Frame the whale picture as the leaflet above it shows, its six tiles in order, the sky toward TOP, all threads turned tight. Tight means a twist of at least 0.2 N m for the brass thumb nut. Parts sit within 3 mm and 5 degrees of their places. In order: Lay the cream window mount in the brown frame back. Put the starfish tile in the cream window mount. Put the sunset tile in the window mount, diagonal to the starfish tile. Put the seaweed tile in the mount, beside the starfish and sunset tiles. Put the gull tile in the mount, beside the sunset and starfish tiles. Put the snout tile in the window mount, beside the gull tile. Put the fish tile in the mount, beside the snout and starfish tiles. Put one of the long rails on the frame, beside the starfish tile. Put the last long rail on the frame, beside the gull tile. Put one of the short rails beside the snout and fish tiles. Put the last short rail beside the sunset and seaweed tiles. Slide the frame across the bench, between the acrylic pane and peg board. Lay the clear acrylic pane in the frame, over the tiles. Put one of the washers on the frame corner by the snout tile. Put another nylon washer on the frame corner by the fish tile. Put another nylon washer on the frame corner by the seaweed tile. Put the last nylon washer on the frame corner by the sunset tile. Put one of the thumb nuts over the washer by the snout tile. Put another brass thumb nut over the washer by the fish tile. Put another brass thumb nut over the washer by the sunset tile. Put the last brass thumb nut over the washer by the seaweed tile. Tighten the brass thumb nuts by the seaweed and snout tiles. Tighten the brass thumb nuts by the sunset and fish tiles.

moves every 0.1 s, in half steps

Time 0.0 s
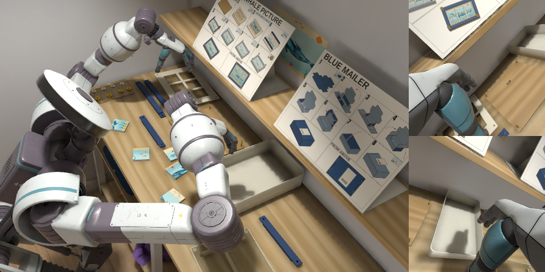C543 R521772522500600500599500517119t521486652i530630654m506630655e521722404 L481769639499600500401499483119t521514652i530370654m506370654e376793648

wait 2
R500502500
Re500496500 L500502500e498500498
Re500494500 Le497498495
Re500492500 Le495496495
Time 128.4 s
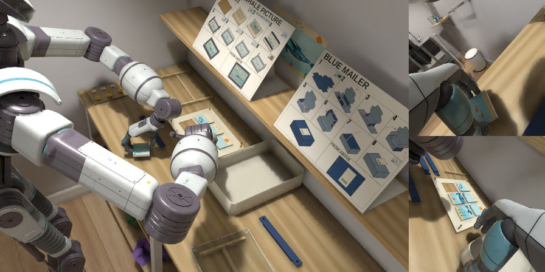C543 R516804541499600500541501591077t522509653i534607655m509606655e493716407 L449826572499600500599501514065t522485653i533400654m509400654e398744641

hold
hold
L507500507500492502500t501484499i500508500m500508499
L516498515500484502500
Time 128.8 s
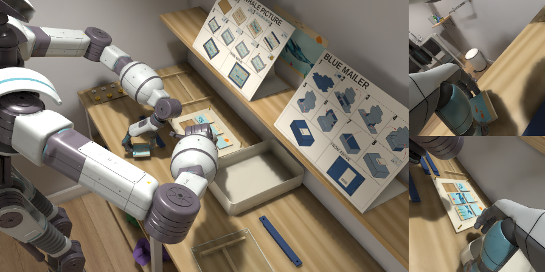C543 R516804541499600500541501591077t522509653i534607655m509606655e493716407 L449826572499600500599501514065t521486653i533401654m509400654e398744641

L526496527498472502500e490494512
L536492537496460499500e483492517
L547490547496446499500t501486499i499507499m500507499e474496520
L554490554494438501500e470498519
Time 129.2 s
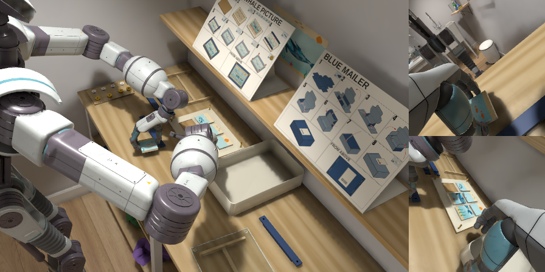C543 R516804541499600500541501591077t522509653i534607655m509606655e493716407 L457824580498600498590502543065t521486653i534401655m509400655e394743644

L555494558494434501500i499506499
L558494561494434499500t501487499m500506499
L558496561494434497500
L557496559494432497500t501486499i500507500m500507499
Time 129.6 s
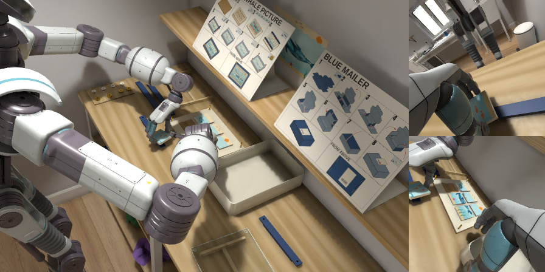C543 R516804541499600500541501591077t522509653i534607655m509606655e493716407 L470823592500600493560506580065t521486653i533400654m509400655e388744647

L555498558495432495500e462500518
L557496559495432493500e464498518
L556498561497432493500e463502516
L555502558497434495500e463508514
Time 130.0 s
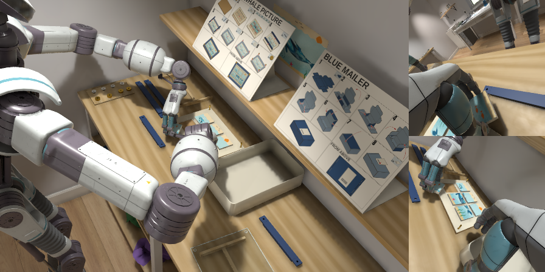C543 R516804541499600500541501591077t522509653i534607655m509606655e493716407 L482822604505600492514507599065t521486653i534401655m509400655e381744650

L557502557497434493500e465508514
L556502554497434493500e465506512
L548504549497442493500e468506509
L540504541499452494500e475504506
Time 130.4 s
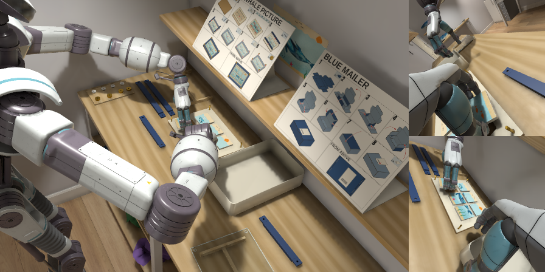C543 R516804541499600500541501591077t522509653i534607655m509606655e493716407 L493823616511599494469510595065t521486653i534401655m509400655e376746652

L530504527501464494500e481502505
L522500516501476494500
L509502508
L502502502
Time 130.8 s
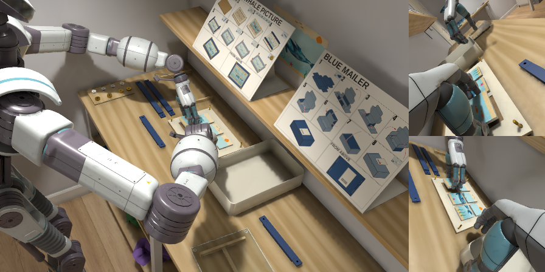C543 R516804541499600500541501591077t522509653i534607655m509606655e493716407 L498824621515599496452510587065t521486653i534401655m509400655e373746653

Lt501487499i499506499
hold
hold
L498508498498498500500
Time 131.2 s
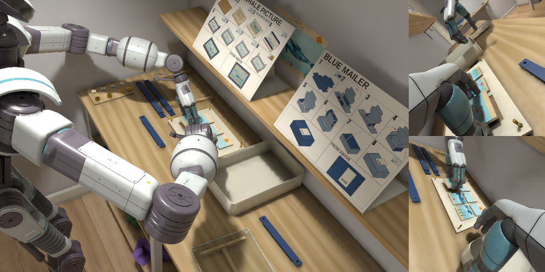C543 R516804541499600500541501591077t522509653i534607655m509606655e493716407 L498824621515599497452510587065t521486653i533401654m509400655e373746653

L499516496498498502500
L499520496t501486499i500507500
L500516498
L500514498
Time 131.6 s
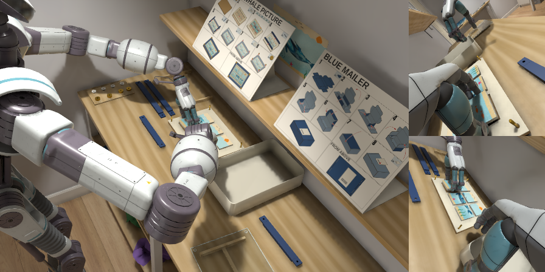C543 R516804541499600500541501591077t522509653i534607655m509606655e493716407 L498827620515599496451511587065t522486653i534401655m509400655e373748652

L500510498
L498504500
L496500501
L493500503
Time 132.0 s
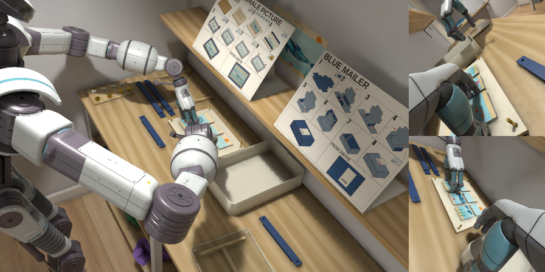C543 R516804541499600500541501591077t522509653i534607655m509606655e493716407 L497828620515599496452511587065t522486653i534401655m509400655e373748652

L493500503
L496502501500498502500
Lt501488499i499506499m499506498
hold
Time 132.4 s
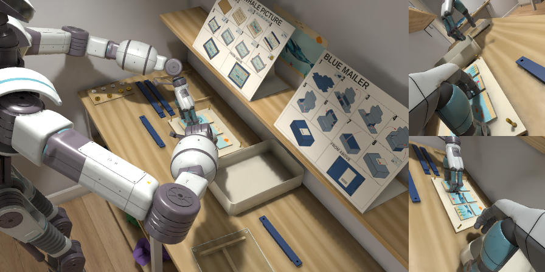C543 R516804541499600500541501591077t522509653i534607655m509606655e493716407 L497828620514599496451511586065t521486653i534400655m509400655e372748652

hold
Lt501494500i500503500m500503500
Lt500500501i501500500m501500500
Lt500501500
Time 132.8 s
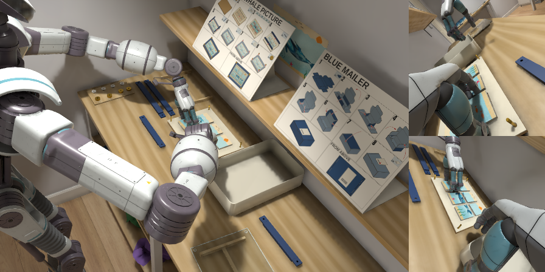C543 R516804541499600500541501591077t522509653i534607655m509606655e493716407 L497828620514599496451511586066t521486653i534400655m509399654e372748652

Li500499500m500499500
Lt500501499
Li500498500m500498500
Lt500505500i500494500m500494500
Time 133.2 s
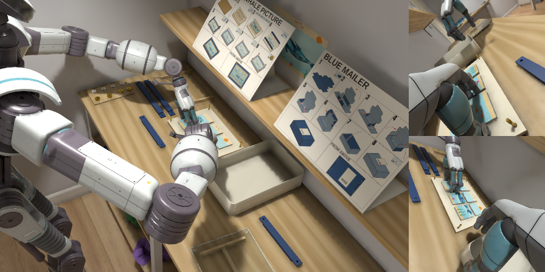C543 R516804541499600500541501591077t522509653i534607655m509606655e493716407 L497828620514599496451510586069t521487653i534399655m509398654e372748652

Li500495500m500495500
Lt501505500
Lt501504500
hold
L500500502t501502500
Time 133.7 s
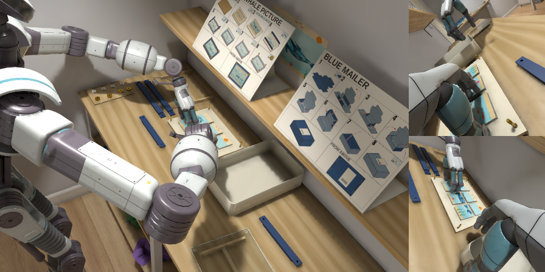C543 R516804541499600500541501591077t522509653i534607655m509606655e493716407 L497828620514599496451511586079t521493653i534394655m509393654e372748652

L498500502t501501500
Lt501500500
L498500502t500499500
L499500504
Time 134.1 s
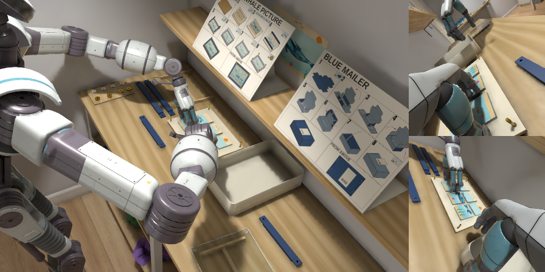C543 R516804541499600500541501591077t522509653i534607655m509606655e493716407 L496828621514599496451511586078t522492653i534394655m509393654e372748652

L499500504t500499500
L499496504t500499500
L498482502t500498500
L498460500e496478513
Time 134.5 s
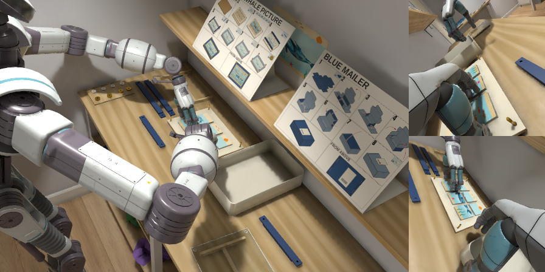C543 R516804541499600500541501591077t522509653i534607655m509606655e493716407 L496827621514599496451511586078t522492653i534394655m509393654e371748653

L500450500e495474515
L500452500e496478513
L498470498e497488508
Le499492504
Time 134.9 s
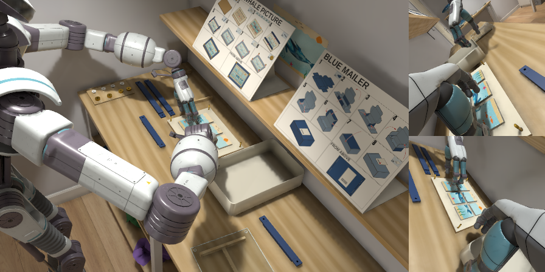C543 R516804541499600500541501591077t522509653i534607655m509606655e493716407 L496818621514599496451511586077t522491653i534394655m509393654e370743655

hold
L500502500
hold
Le497514495
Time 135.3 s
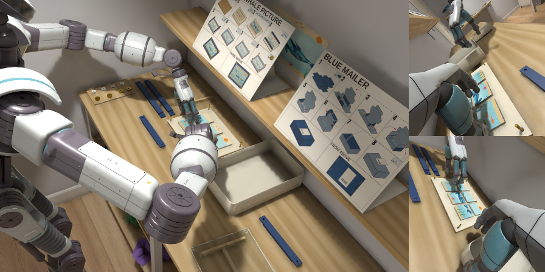C543 R516804541499600500541501591077t522509653i534607655m509606655e493716407 L496817621514599496451511586077t522491653i534394655m509393654e370743656

Le495536485
Le492552474
Le493556470
Le496556467
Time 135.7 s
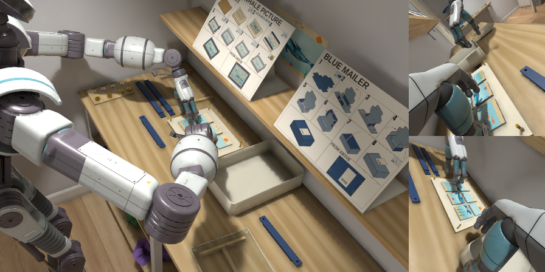C543 R516804541500600500541500591077t522509653i534607655m509606655e493716407 L496817621514599495451511586077t522491653i534394655m509393654e369752651

L500502500e496558463
L502498500e499556459
Le501556458
Le504556454
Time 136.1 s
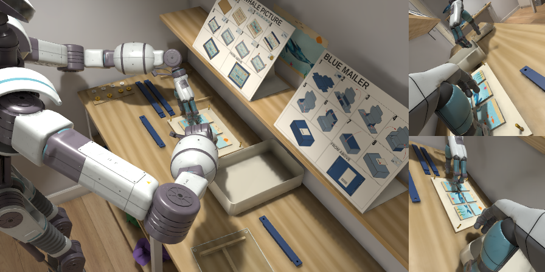C543 R516804541499600500541501591077t522509653i534607655m509606655e493716407 L496817621514599495451511586077t522491653i534394655m509393654e369764643

L500500500e506554452
Le511550449
Le514550446
Le516548442
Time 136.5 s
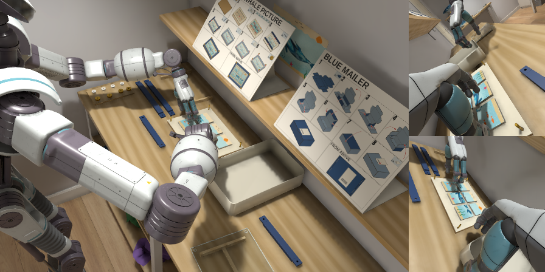C543 R516804541499600500541501591077t522509653i534607655m509606655e493716407 L496817621514599495451511586077t522491653i534394655m509393654e370775632

Le521544439
L502500500e523540437
Le527538436
L500502500e527532440
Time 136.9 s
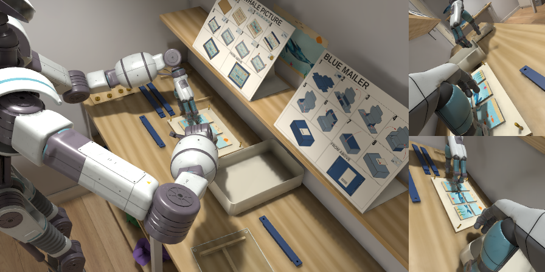C543 R516804541499600500541501591077t522509653i534607655m509606655e493716407 L496817621514599495451512586077t522491653i534394655m509393654e375784619

Le517518462
hold
hold
hold
